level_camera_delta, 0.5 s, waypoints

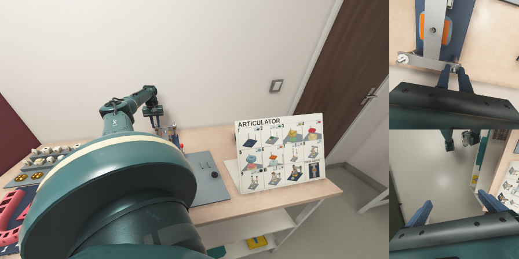R 386 140 -36, 0 100 0, -50 0 86, 110. L -238 404 687, 0 100 0, -98 0 -19, 20. Base. Head 60 32. Camera 512, 0 53 85, 100 0 0

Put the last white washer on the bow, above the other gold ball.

R500500500500500500500 L499502499500500499512 B499500500 E499500
